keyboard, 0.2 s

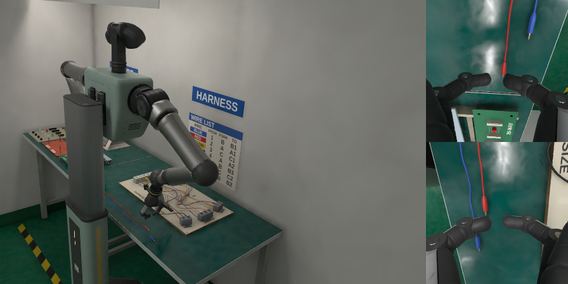R -218 909 1389, -14 97 19, 73 -3 69, 13, tips 0 -16 129, 23 101 131, 0 15 130, -23 102 129. L -663 906 1857, 3 100 2, -74 3 -67, 14, tips 0 17 129, 23 -100 131, 0 -15 131, -23 -102 129. Base. Camera 977, 3 34 94, 100 -9 0

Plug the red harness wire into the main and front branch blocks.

R> a16 f11 s4 k2 e1 l1 x1 L> a14 f13 w1 j1 x1
